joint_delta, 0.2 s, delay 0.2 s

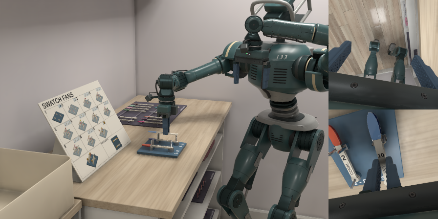R joints 68 30 -60 75 66 -102 100, 556 -206 869, 1 0 -100, -89 -46 0, 11. L joints 124 29 -101 88 -61 98 -122, 459 122 1106, 0 0 -100, 0 -100 0, 110. Torso joints 337. Base. Camera 1706 894 1399, -69 -67 -26, -70 72 0

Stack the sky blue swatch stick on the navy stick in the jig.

R490499497497494511498489 B500500500
